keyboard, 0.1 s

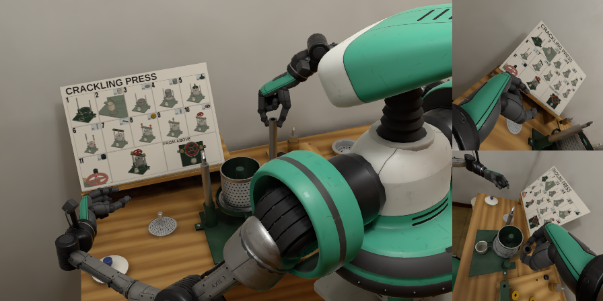R 72 674 1124, -5 98 -18, -96 1 28, 7, tips 15 31 124, 15 62 125, 7 44 63, -10 43 56, -22 42 51. L -331 785 997, 73 14 67, 68 0 -74, 24, tips 15 -20 124, 15 -73 126, 6 -44 74, -10 -40 66, -22 -39 59. Base. Camera 977, -4 56 83, 100 7 0

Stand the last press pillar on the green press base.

R> f17 x7
